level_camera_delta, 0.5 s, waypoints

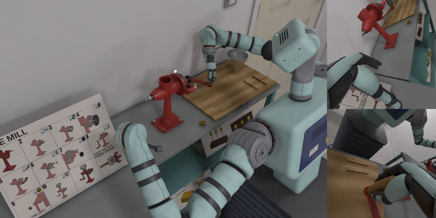R 224 846 1165, 0 100 -1, -1 -1 -100, 18, tips 14 24 104, 21 54 106, 5 54 105. L -73 796 678, 0 100 0, -1 0 -100, 81, tips 13 10 103, 18 -89 104, 3 -89 105. Base. Camera 1779, 0 67 75, 100 0 0

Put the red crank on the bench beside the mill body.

R501489487500458500485t503523491i498487496m500490496 L500500500 B500500500
